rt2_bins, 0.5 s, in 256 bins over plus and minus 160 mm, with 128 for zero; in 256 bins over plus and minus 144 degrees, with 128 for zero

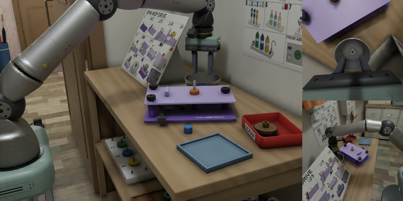R 687 59 889, 0 0 -100, -67 74 0, 42. Base. Camera 128 -935 1214, 32 88 -35, 93 -36 -5

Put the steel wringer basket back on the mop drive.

0 128 129 107 128 128 128 158 128 128 128
